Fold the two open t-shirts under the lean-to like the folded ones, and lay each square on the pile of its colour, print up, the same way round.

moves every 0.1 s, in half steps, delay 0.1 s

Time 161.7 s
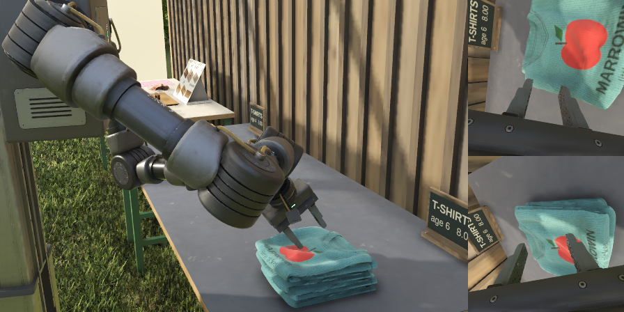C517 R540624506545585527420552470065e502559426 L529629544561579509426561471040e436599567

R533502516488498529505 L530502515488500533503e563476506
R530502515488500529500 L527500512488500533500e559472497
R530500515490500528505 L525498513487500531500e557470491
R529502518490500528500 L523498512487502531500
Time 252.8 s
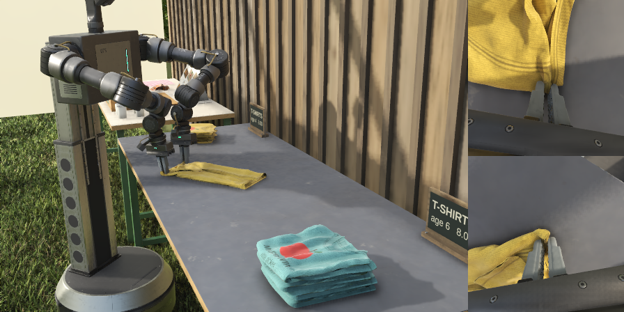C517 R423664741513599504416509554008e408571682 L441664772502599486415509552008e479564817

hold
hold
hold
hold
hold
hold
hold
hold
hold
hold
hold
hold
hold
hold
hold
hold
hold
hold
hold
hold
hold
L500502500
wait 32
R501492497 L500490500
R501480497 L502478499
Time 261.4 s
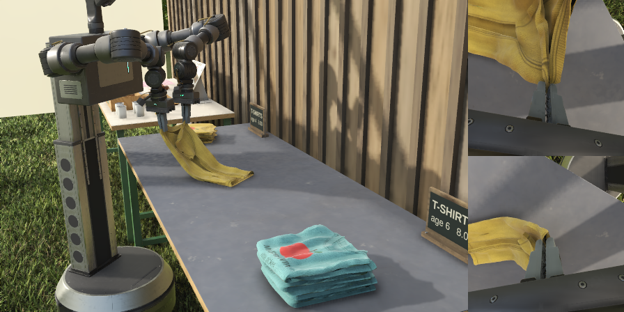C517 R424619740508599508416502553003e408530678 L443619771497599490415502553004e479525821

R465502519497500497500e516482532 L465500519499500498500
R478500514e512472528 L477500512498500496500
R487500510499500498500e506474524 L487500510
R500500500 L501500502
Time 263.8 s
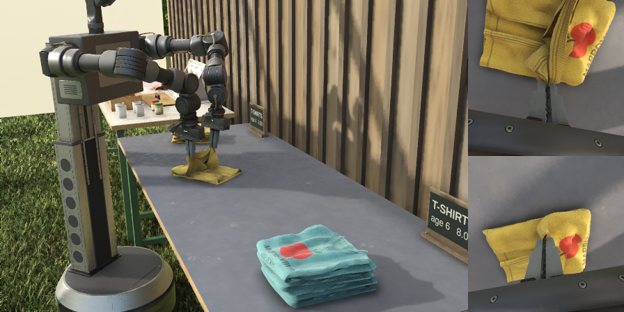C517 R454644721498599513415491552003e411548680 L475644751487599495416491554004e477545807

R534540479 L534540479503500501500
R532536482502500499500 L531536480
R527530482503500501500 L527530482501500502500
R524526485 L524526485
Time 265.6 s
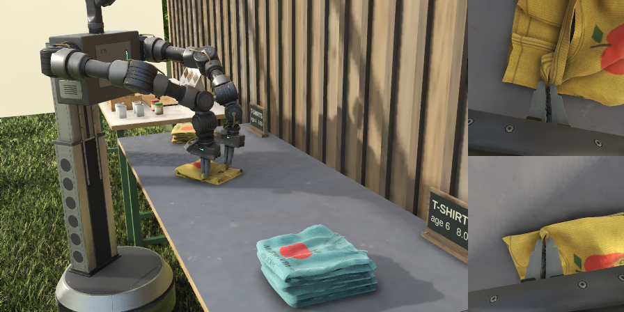C517 R466657713497599515415490552003e415559691 L487657743486599497416490554004e469558793

R512504493497500497500 L512504493498500496500
R516506491498500496500 L515504489
R516504491498500494513 L516504491496500495512
R512504493494500492500 L512504493495498493500
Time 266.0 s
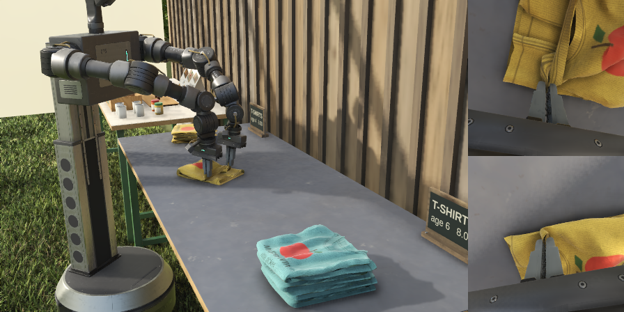C517 R469658712499599513415492552003e416559692 L490658741488599495416492554004e467559791

R508502494493502488521 L509504496493498488520
R507502495492502486500 L507504497492498486500
R507500495491502484500e493490479 L508500494491498484500
R511500495492502486500 L509500492492498486500
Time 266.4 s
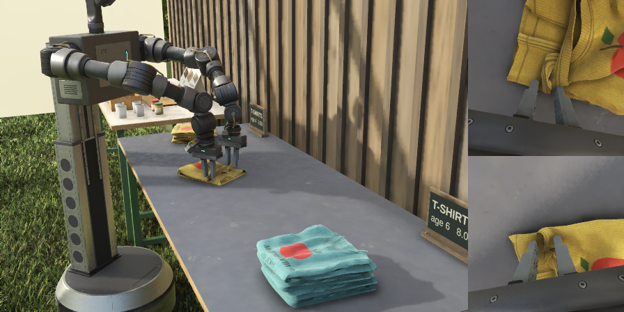C517 R471659711507599508415502553024e415559689 L491659741496599491415501553024e470558795

R514500492493502490500 L513500490493498488500
R519502488494502492500 L519502490493500490500
R524502485493500490500 L525500487494500492500
R526502485493500490500 L526500485494500492500
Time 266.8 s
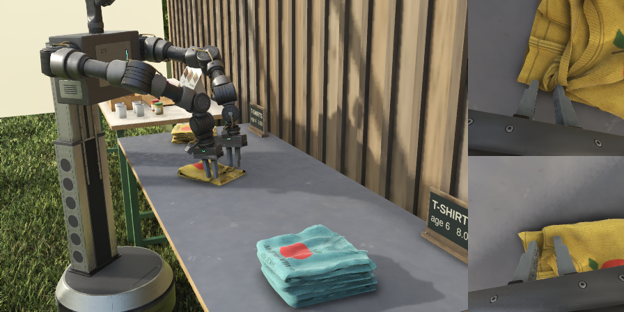C517 R474659709515599503416511554024e414558688 L495659739504599486415511552024e471558798

R523500484494502492500 L523500484494498492500
R522500486494502492500 L522502486493498490500
R521498489494502492500 L521498487493498490500
R516488491497500493500 L516490491
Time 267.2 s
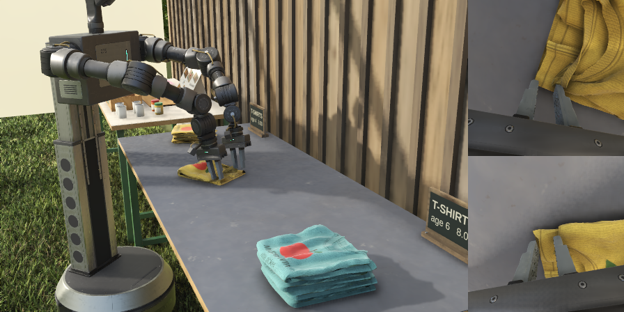C517 R479659706521598499418518554024e414559689 L500659735511598481416519550024e471559797

R510478493498498496503 L510478493499502498503
R504468494499486498500 L506468498500514500500
R500462496500472500506 L501460502497528499506e515460515
R499454492500464500500 L501454508497536499500
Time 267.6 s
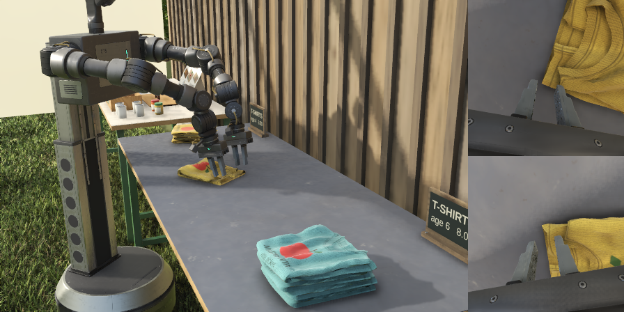C517 R481653704524597500414521546030e414555687 L502653734511597479421521558030e472555798

R495452493502462499503 L500452511500538500503
R493454494501464497500 L498456512500536500500
R492458492499464498503 L496460510498536501503e515472526
R494468496500464500500 L496468510498536501500e513482525
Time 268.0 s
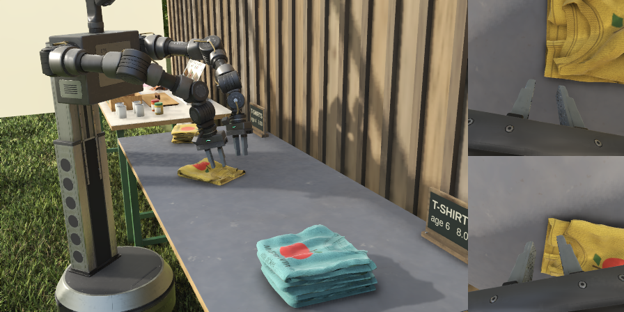C517 R480645703524597505406522525036e412548682 L502645736506597477436522574036e474548802

R495478498502464499500 L497478512498536501500e510482518
R494490501500464496500 L496488510497536499500e506486515
R491496499499464494505 L495494509495536498505
R490500498499464492500 L494500507494536496500
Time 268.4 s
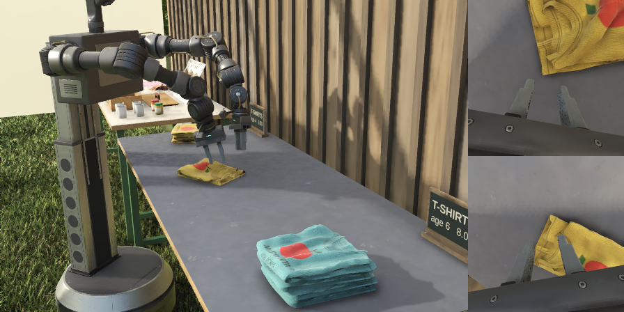C517 R478641703524597511403524500041e410543679 L501641738500597474458523588041e476544806

R493498499501464491500 L494500507491536495500e511502526
R493500503501464491500e487504479 L495500509492536497500e512504523
R490500502501464493505e486510478 L493500509492536497505e509502522
R490500502501464493500 L493502509494536496500e506500515
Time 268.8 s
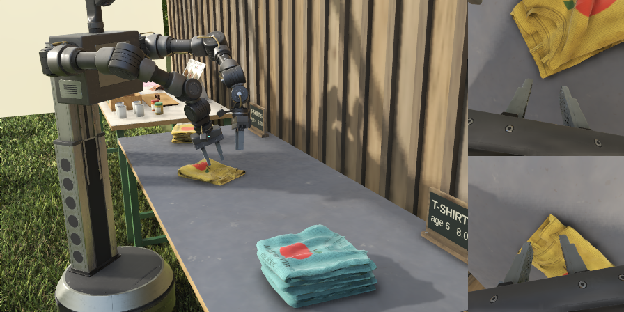C517 R477641703525595518408529475046e408543676 L500641740495595469482529594046e478544810

R490500502501466491500 L491502508494536496500e506502515
R488502503499466492500 L491502508494536496500e508504514
R487502505499464492505 L492502508492534497505e506506515
R487504505501464491500e490506487 L491504508492536497500e507506512
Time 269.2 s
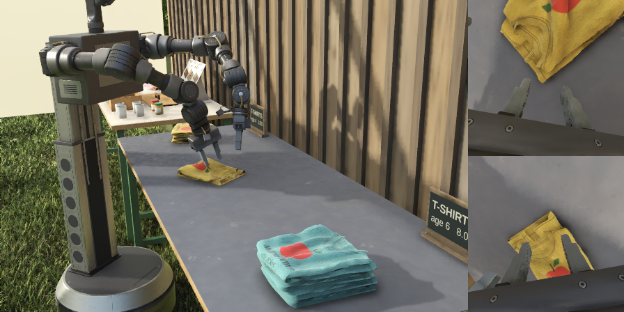C517 R475641703525594524419534453051e405543672 L498641742490594467508534594051e479544814

R487504505501464491500e489508485 L491504508492536497500
R487504505501464491500e490510487 L488504507492536497500
R485506506499464492505e492514491 L488506507494536496505e503512507
R484508509499464494500 L489508509494536496500
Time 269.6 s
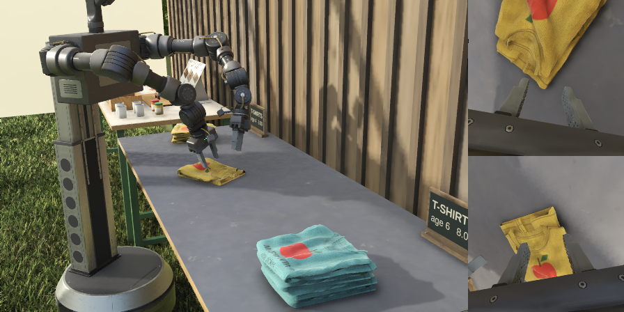C517 R472643704524592530436539433056e403544670 L496643743483592465532538587056e480545816

R486506508499466494500 L491506508492532497500
R490506507500478496500 L492506508495520498500
hold
L497498499500502500500
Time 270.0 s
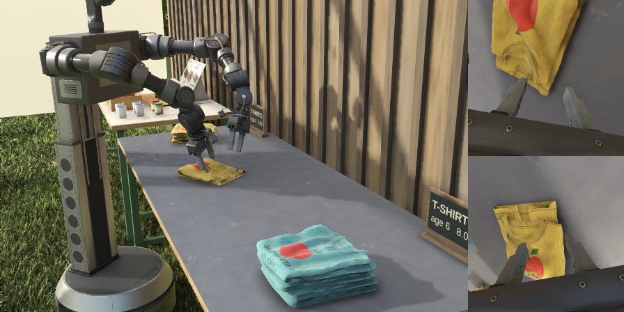C517 R470644706521591534452540422056e402545669 L494644745479591465548541577056e480547817

hold
L500500500
hold
R501502502500500500497 L499504498500500500496
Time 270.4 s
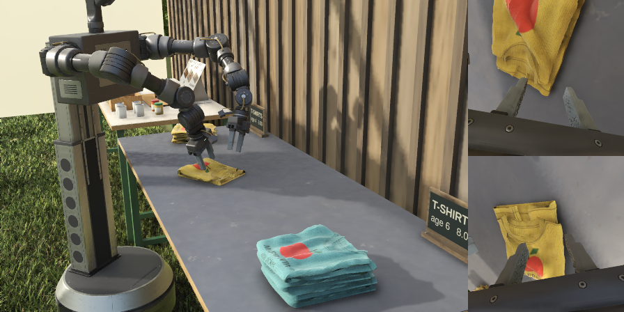C517 R470644706521591534452540422056e402545669 L494644745478591465549541577056e480547817

R500518511498502501500 L493518488504502498500
R500536522494504502500 L487536479505504496494e490532465
R501546523493506505500 L485546476507506495500e483538459
R500544520493506505495 L489546479507506495497
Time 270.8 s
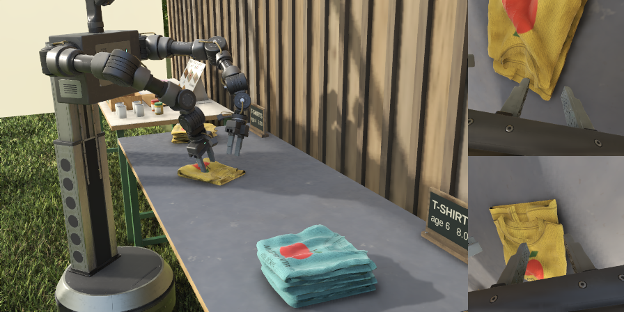C517 R470650709520593531449537422053e405549672 L492650741479593469551538577050e478552811

R499540513493506505500 L492540486507506495500
R499536509493506503500 L493536490507504495500
R499532503494504502500 L497532497e488530481
R499528503 L497530499e493534490
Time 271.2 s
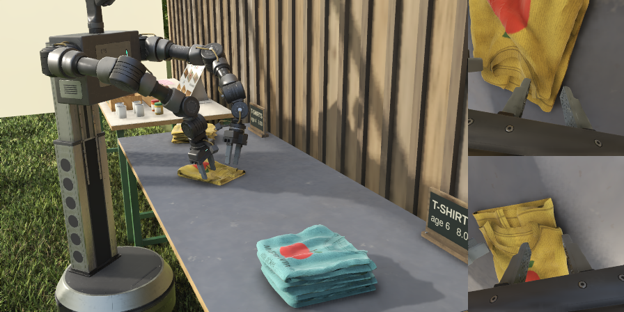C517 R470657711519595527445533423048e408554677 L491658739481594473555533577047e475557804

R500528500 L501528502
R500524500500500500494 L500524500500502500494
R501514502 L499514498
R502506504500500500488 L496506495500500500488
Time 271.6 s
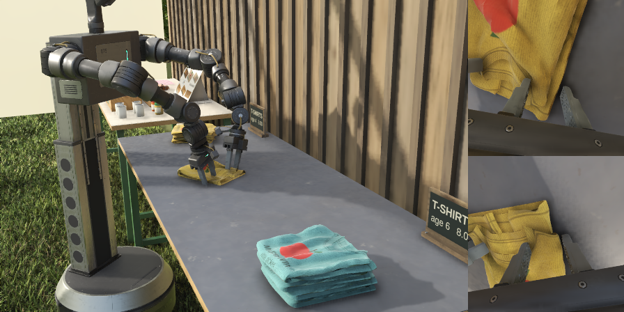C517 R470662711519595526445532423042e408558678 L491662739481595474555533577046e473562803

R502504506 L496502495
R502502506500500500493 L498502496500500500494
R504502505 L498502496
R503502503500500500494 L498500496500500500494
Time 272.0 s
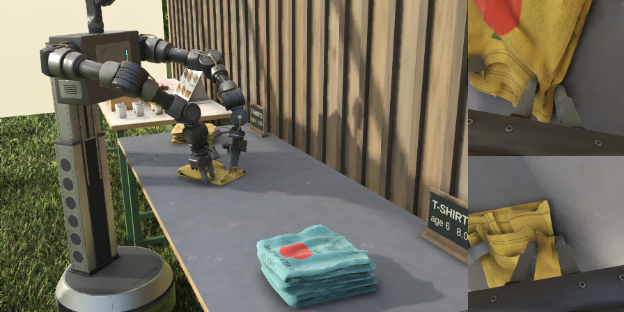C517 R471663712519595527445532423029e409559679 L490663738481595474555533577029e473563802

R502500504 L497500497
R502500504500500500494 L497500497500500500494
R502500504 L497500497
R502500504
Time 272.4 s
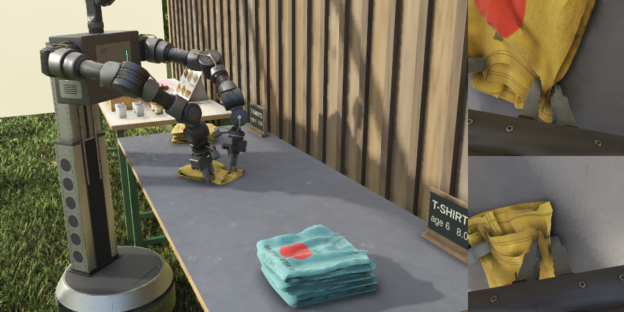C517 R471663713519595527445532423018e409559680 L489663738481595474555533577017e473563802

L499500498
R501500502500500500494 L499500498500500500494
hold
hold
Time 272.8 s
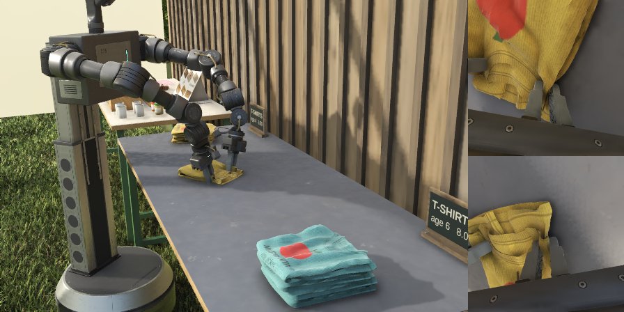C517 R471663713519595527445532423012e409559680 L489663737481594474555533577012e473563801

L500502500
R503502501500500500496 L500502500500500500496
hold
R500502500
hold
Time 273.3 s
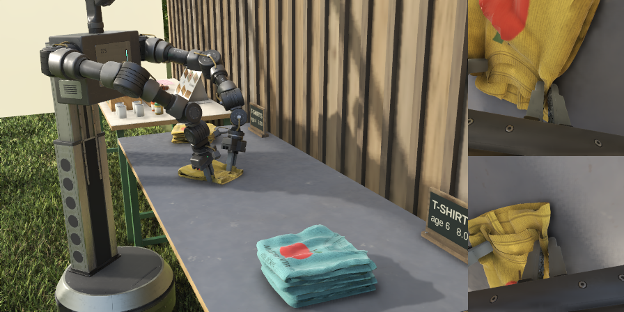C517 R471663713519595527445533423008e410559680 L489663737481594473555533577008e473563801

hold
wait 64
R500496500496500495500 L503496501498500494500
R500488500494500492500 L502488499496500491500
R500480500493500490500 L501480502493500490500
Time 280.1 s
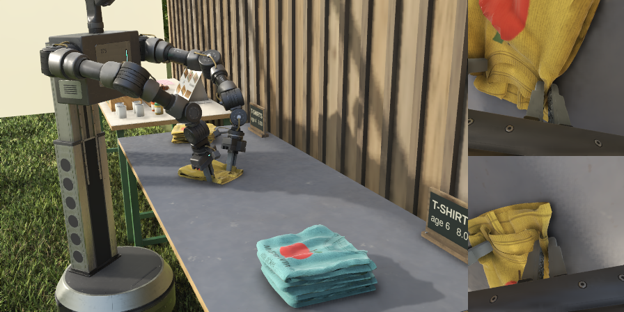C517 R471662713521595525446532423008e409558679 L489662737483594472556533576008e474561803

R500476500493500490500 L499476503493500490500
R498470501489500485500 L499470503489500485500
R496468502488500481500e485486474 L498466501486500482500
R494462502485500480500e482488473 L495462504485500480500
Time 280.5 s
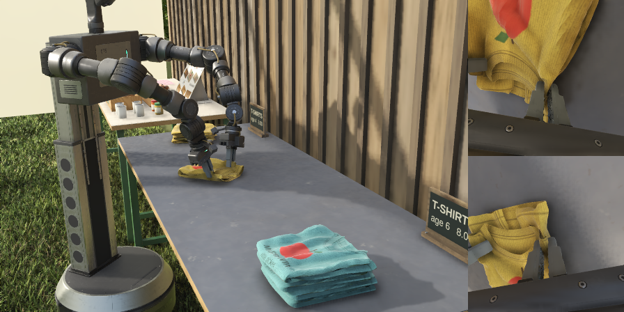C517 R471658713528594520448532421008e408554676 L489658737490594468558532575008e477557809

R492462506486500482500e484488477 L494458507485500480500
R490456507485500480500e488478481 L491458508488500481500
R488458507488500481500e492470486 L489458509488500481500
R492470506493500488500e495480493 L492472506491500489500
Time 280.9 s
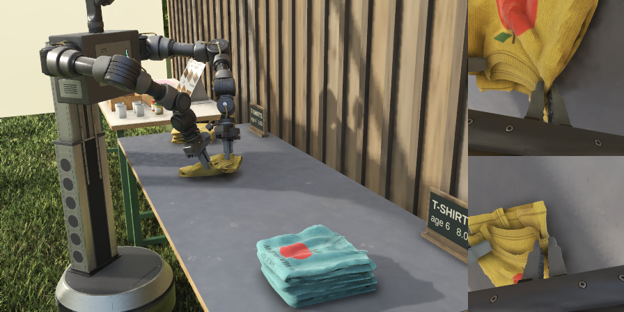C517 R469648714542590510453531417008e404549671 L488648738504590457563531571008e481550821

Re499490498 L497488503
hold
hold
hold
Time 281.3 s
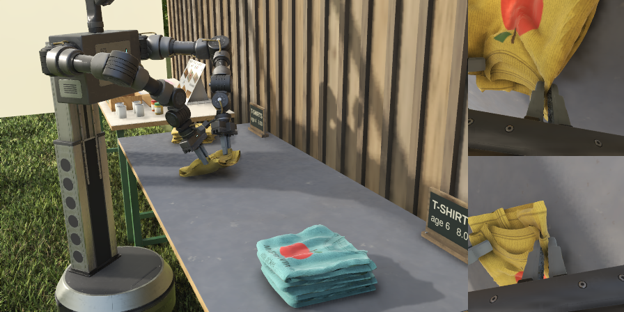C517 R469646715545589508454531417008e404548670 L487646739507589455564531570008e482549822

hold
L498498501
R497498499 L498498501
hold
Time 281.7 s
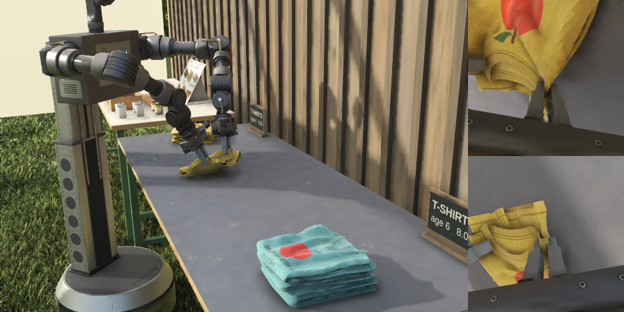C517 R469646715545589508454531417008e404548670 L487646739507589455564531570008e482549822

L500498500
hold
hold
hold
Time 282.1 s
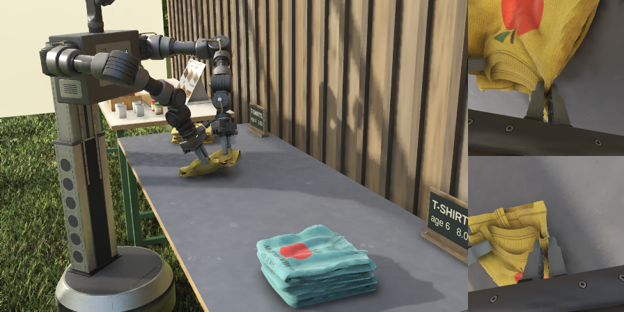C517 R468646715545589508454531417008e404548670 L487646739507589455564531570008e482549822

hold
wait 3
R492480506496498495500 L490480507498500494500
R485458511492498492500 L481458512494500492500
R479446513492498491500 L477446516493500490500
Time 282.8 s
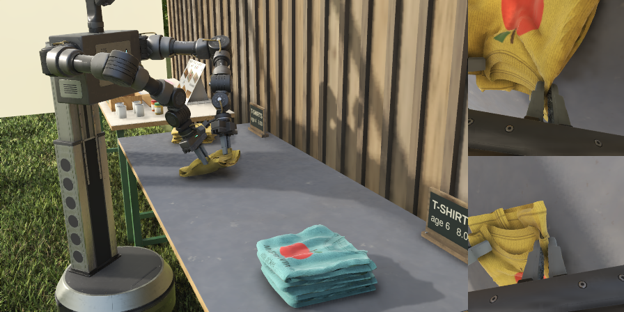C517 R468643715547588507455531416008e403545670 L486643740509588454565530570008e483547825

R479448513493500490500 L477448518493498490500
R483450511493498490500 L480450515493498490500
R489450509493498490500 L487450510493498490500
R490452507492498492500 L492452506493500490500
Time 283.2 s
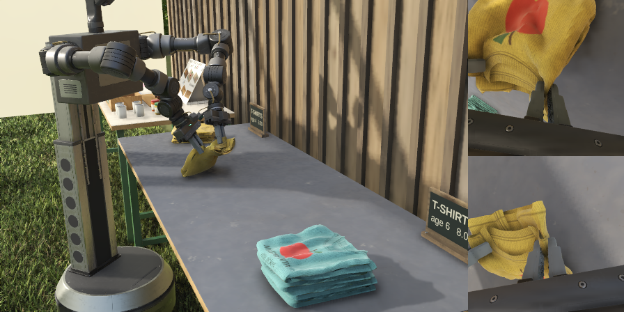C517 R464633718553585503458529414008e402538669 L481633743516585449566529569008e483540830

R490452507492500492500 L495452504494500492500
R492454508495502493500e504458514 L497452503495502493500
R494454507 L498454501
R495454504497504499500 L500456500499504498500
